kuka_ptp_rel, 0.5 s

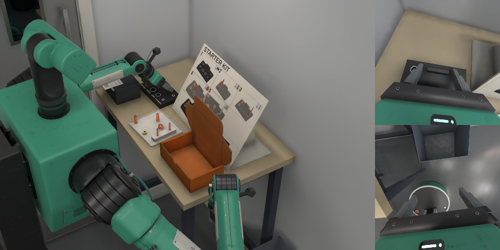R joints 31 41 -56 113 -132 95 -123, 460 -198 4, 0 0 -100, 0 -100 0, 110. L joints 22 45 -15 78 47 -52 2, 702 536 40, 65 -1 -76, 0 -100 1, 74. Torso joints 746. Base. Camera -272 -1095 1436, 42 63 -65, 83 -56 0

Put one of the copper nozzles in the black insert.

R: PTP_REL {A1 0.01, A2 -0.01, A3 0.00, A4 -0.06, A5 0.02, A6 -0.02, A7 -0.04}
L: PTP_REL {A1 0.69, A2 3.07, A3 -0.55, A4 10.69, A5 -0.79, A6 -13.77, A7 8.21}
